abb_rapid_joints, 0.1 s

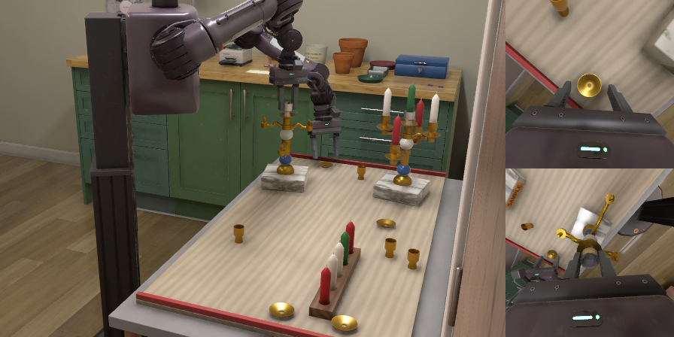R joints 116 -11 -108 80 -71 29 81, 427 129 275, 0 0 -100, -98 -19 0, 33. L joints 88 34 -126 58 -45 28 -137, 605 274 58, 5 -26 -96, -99 -16 -1, 70. Torso joints 759. Base. Camera 31 -1648 729, 15 93 -34, 99 -16 1
T_ROB_R: MoveAbsJ [116.2,-11.3,-108.1,80.1,-70.9,29.1,81.1], vmax, fine, tool0;
T_ROB_R: g_MoveTo 32.9;
T_ROB_L: MoveAbsJ [87.6,33.6,-125.6,57.6,-45.3,28.3,-136.9], vmax, fine, tool0;
T_ROB_L: g_MoveTo 70.2;
Set_torso [758.6];
Set_base [0.0,0.0,0.0];

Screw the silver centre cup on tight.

T_ROB_R: MoveAbsJ [116.0,-11.4,-107.8,79.7,-71.4,28.9,107.8], vmax, fine, tool0;
T_ROB_R: g_MoveTo 22.9;
T_ROB_L: MoveAbsJ [87.6,33.5,-125.6,57.5,-45.3,28.4,-136.9], vmax, fine, tool0;
Set_base [0.0,0.1,0.0];
